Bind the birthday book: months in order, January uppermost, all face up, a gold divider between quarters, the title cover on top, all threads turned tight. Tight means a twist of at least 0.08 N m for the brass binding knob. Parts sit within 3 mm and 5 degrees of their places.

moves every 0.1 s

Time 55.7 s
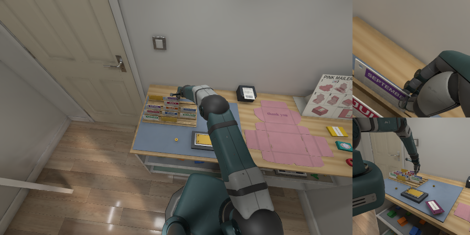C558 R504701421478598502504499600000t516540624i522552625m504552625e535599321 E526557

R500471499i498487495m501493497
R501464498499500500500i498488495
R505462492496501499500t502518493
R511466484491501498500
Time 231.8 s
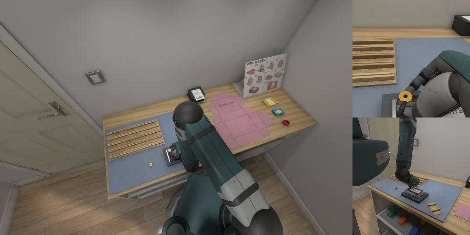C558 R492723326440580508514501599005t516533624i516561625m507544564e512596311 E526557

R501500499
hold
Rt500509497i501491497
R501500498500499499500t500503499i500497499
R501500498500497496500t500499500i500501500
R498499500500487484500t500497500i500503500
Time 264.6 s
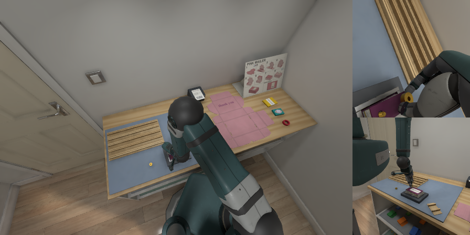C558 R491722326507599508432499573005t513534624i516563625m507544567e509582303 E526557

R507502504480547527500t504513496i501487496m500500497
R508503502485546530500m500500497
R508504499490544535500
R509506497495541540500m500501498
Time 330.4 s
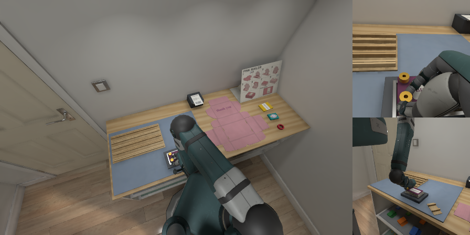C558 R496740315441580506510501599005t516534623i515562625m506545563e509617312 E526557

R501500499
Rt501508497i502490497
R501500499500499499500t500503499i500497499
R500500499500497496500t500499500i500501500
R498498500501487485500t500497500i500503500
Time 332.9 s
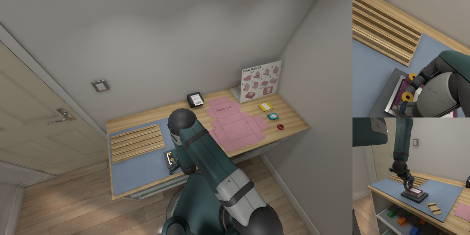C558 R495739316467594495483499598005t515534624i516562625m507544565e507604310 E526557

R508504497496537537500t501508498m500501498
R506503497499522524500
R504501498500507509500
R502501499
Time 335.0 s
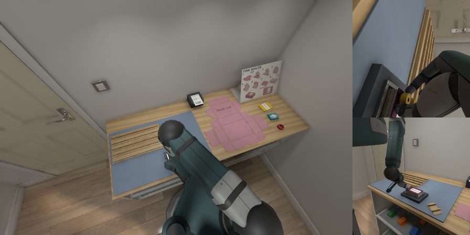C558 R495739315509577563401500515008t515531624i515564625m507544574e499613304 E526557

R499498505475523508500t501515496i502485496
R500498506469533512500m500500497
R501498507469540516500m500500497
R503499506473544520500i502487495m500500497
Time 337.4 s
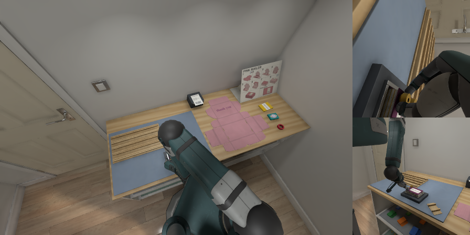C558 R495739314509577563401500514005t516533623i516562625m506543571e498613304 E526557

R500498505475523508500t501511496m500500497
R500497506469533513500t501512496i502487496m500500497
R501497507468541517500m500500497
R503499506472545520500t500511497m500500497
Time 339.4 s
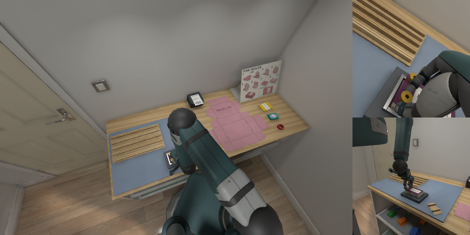C558 R495739315485599495460499592009t517531624i516565625m507544563e507602309 E526557

R495499497518454473500i501498500
R496500495523455477500i501497500
R498501494528456480500t498501501i499502500m500499511
R499503493532460484500t498501500i499498499
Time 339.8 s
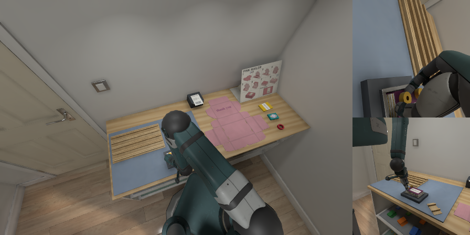C558 R495739315514594531411499545008t517531624i517564625m507544565e502603305 E526557

R500504493533467488500t499506499i500494498m500500506
R501502495522480493500t500511497i501487497m500501498
R501500498507494498500t501513496i502487496m500500497
R500499503489510503500t501513496i502487496m500500497
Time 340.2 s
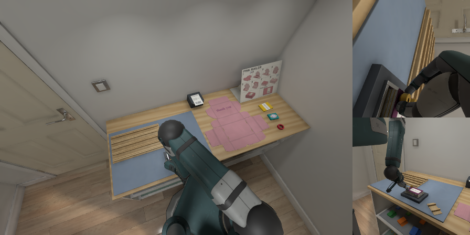C558 R495739314509577563401500515005t516534624i516562625m507544569e499613304 E526557

R500498505475523507500t500508498i501492498m500500497
R500497507469533513500t500509497i501490497
R502498507468541517500t500510497i501489497m500500497
R503499506471545521500t501512496i502487496m500500497
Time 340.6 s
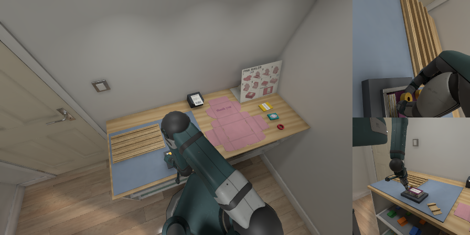C558 R495739315512597520418498557004t516534623i516563625m507544566e503601306 E526557

R505500505476547524500t500512496m500500497
R507501503482547528500m500501498
R508502501486546531500
R508503499491543536500
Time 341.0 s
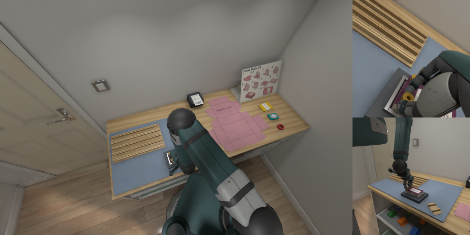C558 R495739315474596494474499597004t516535623i517562625m507544563e508604310 E526557

R509504498496537537500
R508503498498523525500
hold
hold
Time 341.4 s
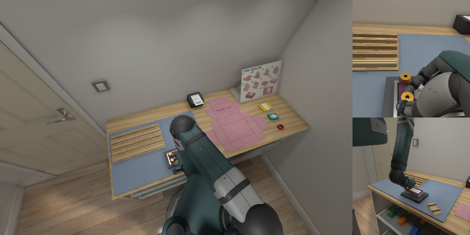C558 R496740315441581505509500600004t517534623i517562625m507545563e509617311 E526557

hold
Rt499506498i500493498
R503500499500498497500t499500500i500501500
R500499500500488485500t500498500i500502500
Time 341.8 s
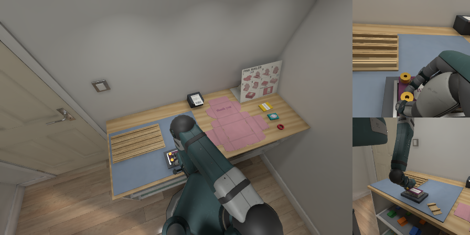C558 R496740316443582505508499600006t518533624i517563625m507545563e509617312 E526557

R498497501500476473500i500502500
R495496501504466467500i500501500
R494497500508459467500
R494498499513455469500
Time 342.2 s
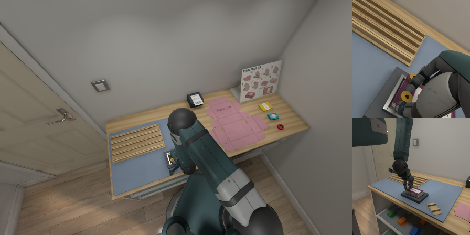C558 R496739315485599495461499592008t517532624i517565625m507545563e507602309 E526557

R495499497518454473500i500499500
R496500495523454477500
R498501493528456480500t498498501i499501500m499499511
R499503493532460484500t498503500i499496499m499499510
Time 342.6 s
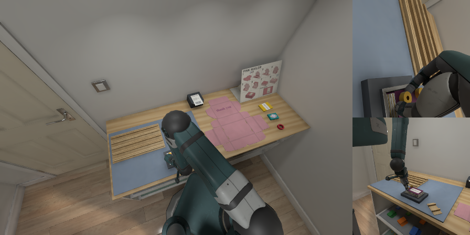C558 R495739315515594531411499545008t517532624i517565625m507544565e502603305 E526557

R500504493533467488500t499510497i500490497m500500505
R501502495523480493500t500515496i501486496m500500497
R500500498507494498500t501513496i502488496m500500497
R500499503489510503500t501509497i502490497m500500497
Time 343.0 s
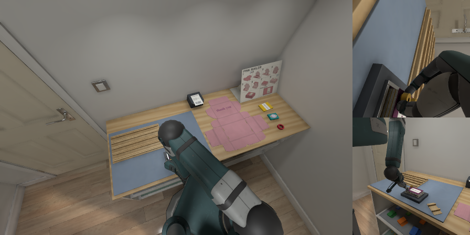C558 R495740314509577563401500515004t516535623i515562624m506543569e499613304 E526557

R499498505475523508500t500505499i501495499m500500497
R500497506469533513500t500504499
R501498506469540516500t500506499m500500497
R503499506472544520500t501507498i500493498m500500497
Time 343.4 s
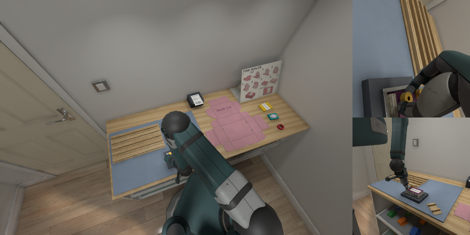C558 R495739315512597520418499558005t515534624i516563625m506544566e503601306 E526557

R505500504477546524500i501492498
R506500502482546528500t502508497i501490497m500501498
R507501501487545531500t502510497i501489497
R507503499492542536500t502511496i501487496
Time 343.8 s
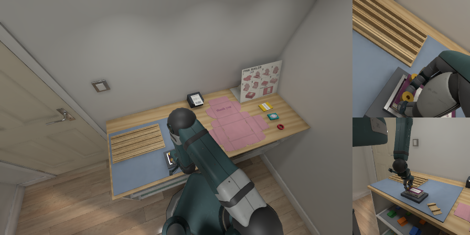C558 R495740315474596494475499597005t515534623i516563625m506544563e508604310 E526557

R508504497497537537500t501509497i501490497
R506503498499521524500t500503499i501497499
R503501499500505506500t499499500i500501500
R499499500500489487500t499497500i500503500
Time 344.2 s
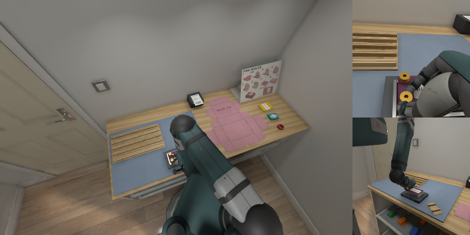C558 R496740315442582505509500600006t515533624i516563625m506545563e509617312 E526557

R496497501501475473500
R494497501505465467500
R494497501509458467500t500498500m500499501
R494498499514455469500t500498500m500499502
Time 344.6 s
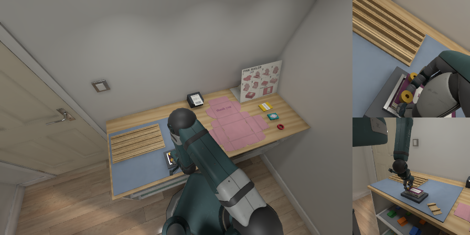C558 R496740315485599495461499592010t515531624i515566625m506544563e507602309 E526557

R495499497518454473500t501498501i500502501m500499511
R496500495523454477500t501498501i500500501m500500507
R497501494528456480500t501502501i500497501m500500508
R499502493532460484500t500503500i500495500
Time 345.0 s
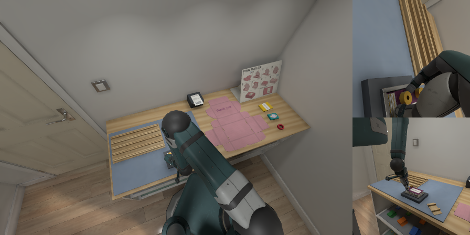C558 R495739315515594531411499545011t515529624i515567626m506543572e502603305 E526557

R500503493533467488500i500497499
R501502495523480493500t500508498i501492498m500501500
R501501498508494498500t501512496i502488496m500500497
R500500502489510503500t501515496i502486496
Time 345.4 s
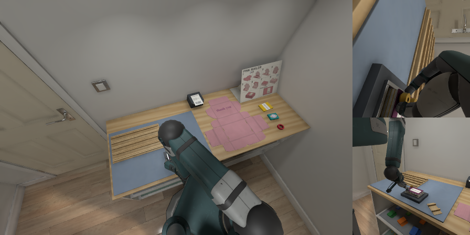C558 R495739315509577563401500515005t515533624i516563625m506544573e499614304 E526557

R499498505474523508500i502486495m500500497
R500497506468533513500t502513496m500500497
R501498506469540516500m500500497
R503499506472544520500t502512496i502488496m500500497
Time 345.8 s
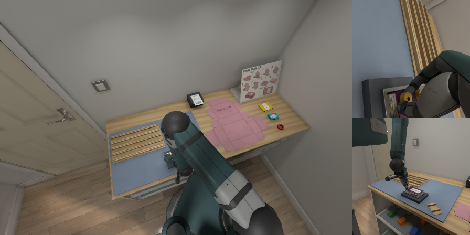C558 R495739315512597519418499558004t515534624i516562625m507544569e503601306 E526557

R505500505477546524500t502511497i502489497m500500497
R506501502483546528500t501510497i501489497m500500497
R507502500487545531500m500500497
R507503499492542536500m500500497
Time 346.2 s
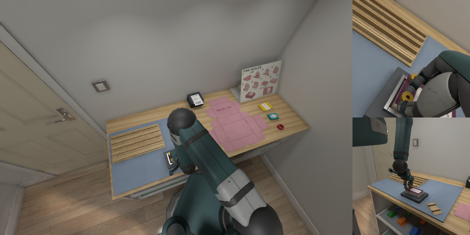C558 R495740315474596494475499597004t515534624i516563625m507544566e508604310 E526557

R508504498496537537500t501508497i501489497m500501498
R506503498499522524500t501507498m500501498
R503501498500507509500t501505499i501494499
Rt501504499i501495498m500501499
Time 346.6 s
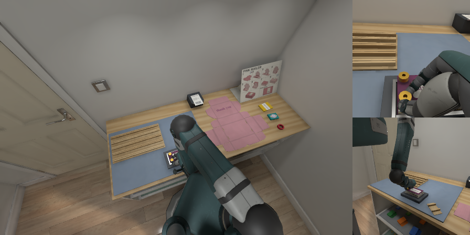C558 R496740315441581505510501599000t515537623i516560625m507545563e509617312 E526557

Rt500503500i500496499
Rt500501500i500497499
Rt500501500i500499500
R499500500500497497500t500500499i500501500m500499500
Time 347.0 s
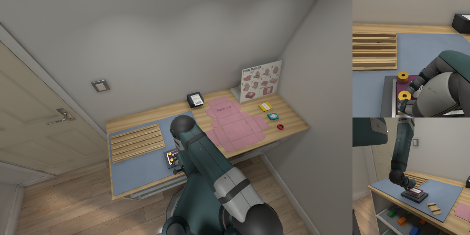C558 R496740315441581505510501600002t516536624i516561625m507545563e509617312 E526557

R497498501501487485500t500496500i500503500m500499501
R495496503501476473500t500494500i500505500
R494497502505466467500t500495500
R494497500509459467500t500496500m500500503
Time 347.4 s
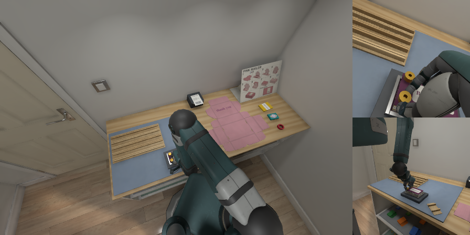C558 R496740315472596495476499597008t515531624i516565625m507544563e508605310 E526557

R494498499514455469500m500499504
R494499497518454473500i500499500m500499505
R495500495523455477500m500500502
R497501494528456480500t500502501i500497501m499500507
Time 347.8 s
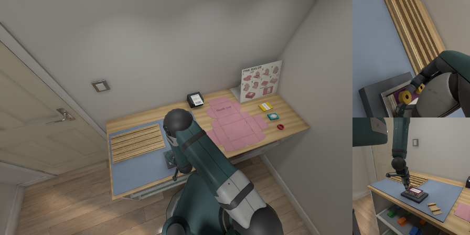C558 R495739315512598518420499560010t515530624i516566625m507543568e503601306 E526557

R500503493532460484500t500500501i500501500
R501503492533467488500t500502500i500497499
R501502495522480493500t500506498i501492497m500500499
R500501499507494498500t501507498m500500497
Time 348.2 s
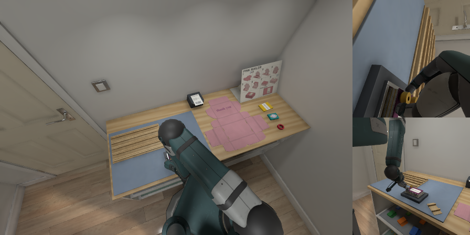C558 R495739315510578562401500515007t515532624i516564625m506543573e499613304 E526557

R500500502489509503500t501510497i502488497
R500498505475523508500t501510497i502488497m500500497
R501497506469533513500t501511496i501487496m500500497
R502498506468540516500i501488496m500500497
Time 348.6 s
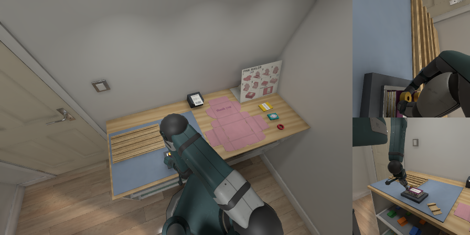C558 R495740315514593533410498544000t515536622i516560624m506543569e502604305 E526557

R503498505472544520500t501509497i501489496m500500497
R504499504477546524500i502490497m500500497
R506500502483546528500m500500497
R507501501487545531500m500500497
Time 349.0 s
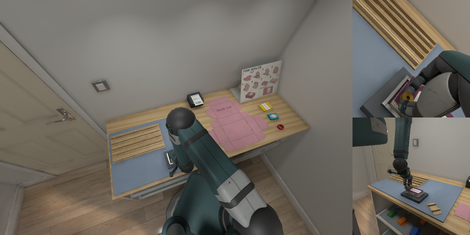C558 R495740315487599495459499591001t515536622i516560624m506543566e507602309 E526557

R507503499492542536500
R508504497497537537500
R506503497499522525500t502511497i501488496m500501499
hold
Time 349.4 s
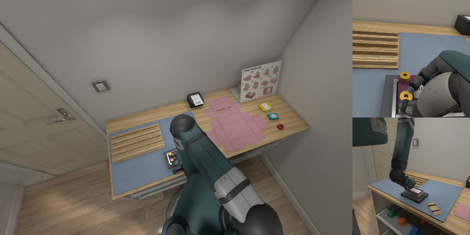C558 R496740315442581505509501600000t515538622i516560624m506544564e509617311 E526557

Ri501488496m500502499
Rt502508498
R501500500t501508498i502490497
Rt500506498i501493498
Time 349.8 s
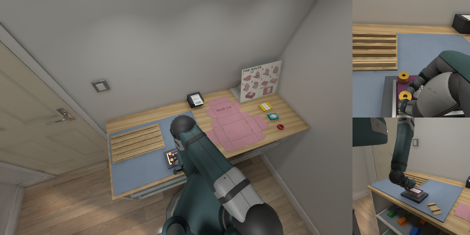C558 R496740315441581506510500600000t516537623i516559624m506545563e509618312 E526557

Rt500501499i500498499m500499501
R499500500500497497500t500498500i500502500
R497498501500487485500t500495500i500505500
R495496502501476473500
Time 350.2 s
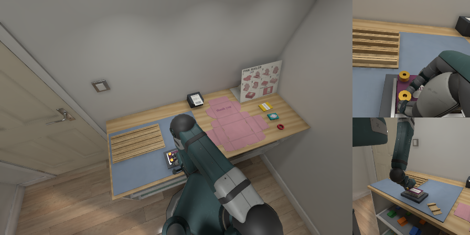C558 R496740315449586501502499600004t515535623i516561624m506545563e509614311 E526557

R494497501505465467500
R494497500509458467500t500497501m500499505
R494498499514455470500t500497501i499501501m500500506
R494499497518454473500t500498501i499502501m500499510
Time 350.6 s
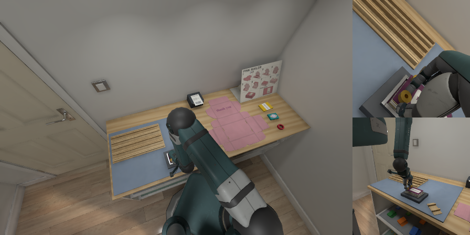C558 R496740315497600500445499583010t515530624i516565625m506544567e506601308 E526557

R496500495523455477500t500498501i499500501m500500504
R498501494527456480500t500502500i500496500m500500505
R499503493532460484500t501504499i501496499
R500504493533467488500t501509498i502491498m500500499
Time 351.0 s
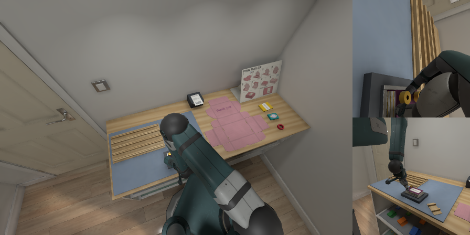C558 R495740315514588545405499531009t515531624i515565626m506543573e500607305 E526557

R501502495522480494500t501512496i502488496m500500497
R501501498508494498500t501512496i502488496
R500499503489509503500t500509497i501492497m500500497
R499498505474523508500t500504499i500496499m500500497
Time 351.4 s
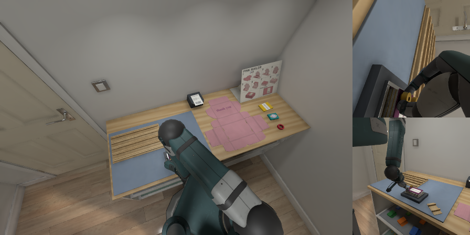C558 R495740315511581557402500520003t516535623i516561624m506543570e499611304 E526557

R500498506469533513500t500503499i500496499m500500497
R502498506469540516500t501506499i500495499m500500497
R503499506472544520500t501502500i501498500m500500497
R505500505477546524500t500503499i500496499m500500497
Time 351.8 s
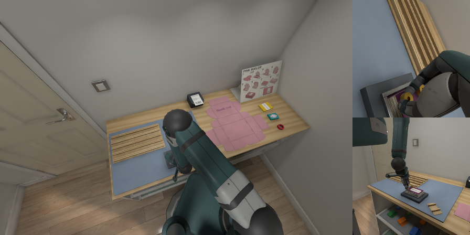C558 R495740315507599508429499571000t516537623i516560624m506544567e504600307 E526557

R506501503482546528500t500505499i501494498m500500497
R508502501487545531500t500507498i501492498m500501498
R508503498492542536500t500508498i501491497m500501498
R509504497496537537500t500510497i501489497m500501499
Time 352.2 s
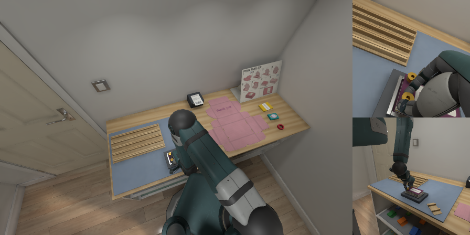C558 R495740315460592497490499600001t516536623i516561625m506544564e508609311 E526557

R508503497499522524500t500509497i501490497
R505502498500507509500t500507498i501492498
Rt499506498i501494498
Rt499502500i500498500m500501499
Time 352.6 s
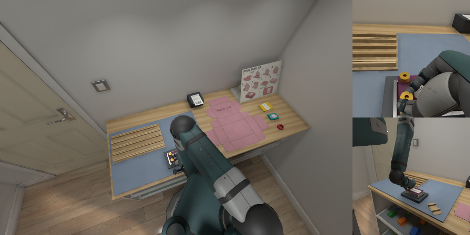C558 R496740315441580506510501599001t517536623i516559625m507545563e509618312 E526557

Rt498497501i499502501m500500502
Rm500499505
Rt499499500m500498507
Ri500499500m500499507
